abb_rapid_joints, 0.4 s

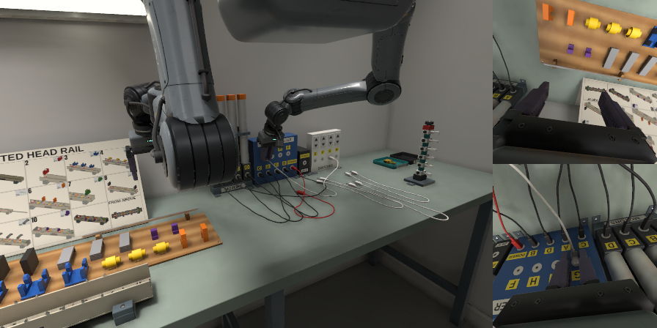R joints 21 35 -52 100 -40 -63 95, 469 -159 132, 43 0 -90, 0 100 0, 20. L joints -26 0 0 131 34 -91 -33, 314 290 203, 25 0 -97, 0 100 0, 94. Torso joints 619. Base. Camera -411 326 428, 87 -39 -31, -42 -91 -5
T_ROB_R: MoveAbsJ [21.5,35.2,-52.1,100.0,-40.0,-63.0,95.1], vmax, fine, tool0;
T_ROB_R: g_MoveTo 19.7;
T_ROB_L: MoveAbsJ [-26.2,0.5,0.0,131.4,33.6,-91.0,-33.2], vmax, fine, tool0;
T_ROB_L: g_MoveTo 94.0;
Set_torso [618.8];
Set_base [0.0,0.0,0.0];

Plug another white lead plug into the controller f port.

T_ROB_R: MoveAbsJ [20.0,35.1,-49.3,102.5,-43.9,-64.8,97.1], vmax, fine, tool0;
Set_base [0.2,0.0,0.0];
